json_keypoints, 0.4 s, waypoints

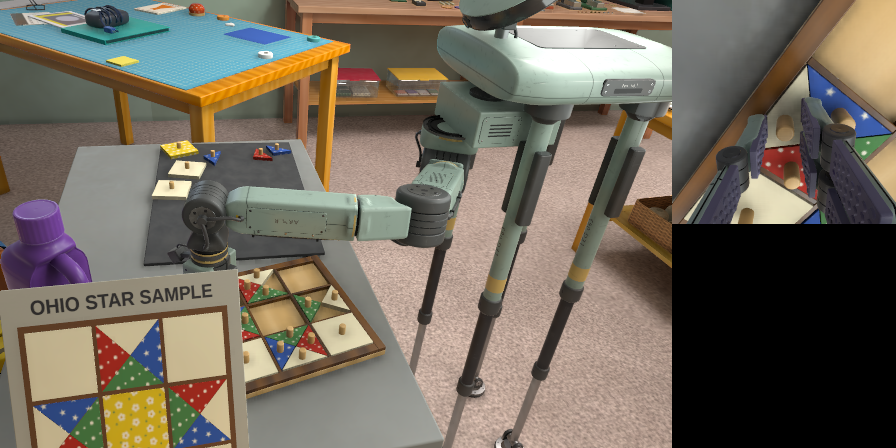R 778 252 48, 0 0 -100, -66 -75 0, 24. Base. Camera 798 1024 750, -25 -81 -53, -96 25 7
{"arm": {"points": [778.0, 252.3, 168.4, 792.5, 269.1, 48.5, 763.5, 235.8, 48.4]}, "base": [0.0, 0.0, 0.000]}

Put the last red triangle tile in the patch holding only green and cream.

{"arm": {"points": [776.3, 244.5, 195.4, 790.8, 261.2, 75.4, 761.8, 228.0, 75.4]}, "base": [0.1, 0.2, 0.000]}
